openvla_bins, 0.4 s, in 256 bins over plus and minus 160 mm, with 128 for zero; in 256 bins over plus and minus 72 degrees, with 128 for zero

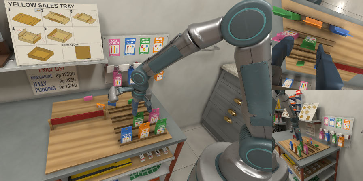R -3 118 804, -11 75 65, -94 14 -32, 68. Base. Camera 1507, 7 -82 -57

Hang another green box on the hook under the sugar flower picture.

125 159 152 128 128 128 193 128 128 128
